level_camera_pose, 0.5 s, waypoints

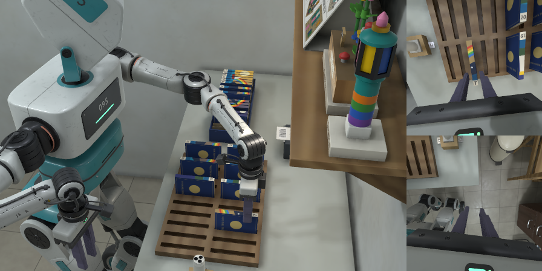R -310 1010 785, 0 100 0, -36 0 -93, 32. L 119 1091 1006, 0 100 0, 16 0 99, 32. Base. Camera 1191, -1 62 79, 100 1 0
R422753446500600500464500407032 L530773502500600500516500599032 B500500500

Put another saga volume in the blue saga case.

L530772502500600500516500599000
